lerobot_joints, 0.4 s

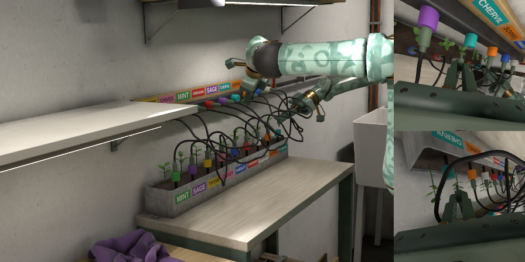R joints 69 57 -82 67 -42 45 -95, 618 -324 1023, 56 69 -46, -78 63 -1, 12. L joints 93 9 -88 72 -123 64 -122, 613 -72 1131, 46 -44 -77, 1 -86 50, 12. Torso joints 407. Base. Camera -202 1384 1362, 57 -80 -20, -82 -57 -4
{"right_j1.pos": 69.1, "right_j2.pos": 56.7, "right_j3.pos": -81.7, "right_j4.pos": 66.8, "right_j5.pos": -42.0, "right_j6.pos": 44.7, "right_j7.pos": -95.4, "right_grip.pos": 11, "left_j1.pos": 93.3, "left_j2.pos": 9.2, "left_j3.pos": -87.8, "left_j4.pos": 71.8, "left_j5.pos": -122.9, "left_j6.pos": 63.8, "left_j7.pos": -122.3, "left_grip.pos": 11, "t1.pos": 406.6, "forward.pos": 0.0, "left.pos": 0.0, "turn_left.pos": 0.0}

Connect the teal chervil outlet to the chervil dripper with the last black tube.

{"right_j1.pos": 68.1, "right_j2.pos": 54.2, "right_j3.pos": -80.7, "right_j4.pos": 61.3, "right_j5.pos": -41.7, "right_j6.pos": 47.6, "right_j7.pos": -98.9, "right_grip.pos": 0, "left_j1.pos": 93.6, "left_j2.pos": 6.3, "left_j3.pos": -87.1, "left_j4.pos": 66.4, "left_j5.pos": -120.7, "left_j6.pos": 63.6, "left_j7.pos": -126.0, "left_grip.pos": 0, "t1.pos": 406.6, "forward.pos": 0.2, "left.pos": 0.0, "turn_left.pos": 0.0}
